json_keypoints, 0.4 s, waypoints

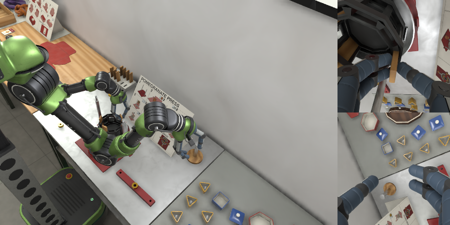R 354 -713 477, 14 -36 -92, -88 38 -28, 42, tips 0 -30 145, 12 29 147, -12 29 146. L 439 -203 181, -22 -30 -93, 92 -37 -10, 6, tips 0 12 145, 12 -11 147, -12 -11 147. Base. Camera -144 -953 1291, 53 39 -75, 65 -76 6
{"right": {"points": [336.7, -670.2, 588.1, 381.2, -724.7, 486.1, 326.5, -701.4, 468.6], "thumb": [0.0, -30.3, 145.3], "index": [11.5, 29.0, 146.7], "middle": [-11.5, 28.5, 146.4]}, "left": {"points": [465.0, -166.6, 293.0, 451.1, -207.3, 180.2, 427.1, -197.7, 182.7], "thumb": [0.0, 12.2, 144.9], "index": [11.5, -10.6, 146.8], "middle": [-11.5, -11.1, 146.5]}, "base": [0.0, 0.0, 0.000]}

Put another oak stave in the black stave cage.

{"right": {"points": [337.0, -670.2, 588.0, 381.6, -724.8, 485.9, 326.7, -701.4, 468.4], "thumb": [0.0, -30.6, 145.3], "index": [11.5, 28.6, 146.5], "middle": [-11.5, 28.9, 146.5]}, "left": {"points": [477.6, -147.0, 328.4, 459.7, -200.2, 221.1, 429.5, -192.6, 227.1], "thumb": [0.0, 16.2, 144.9], "index": [11.5, -15.0, 146.8], "middle": [-11.5, -14.5, 146.4]}, "base": [-0.1, 0.0, 0.000]}
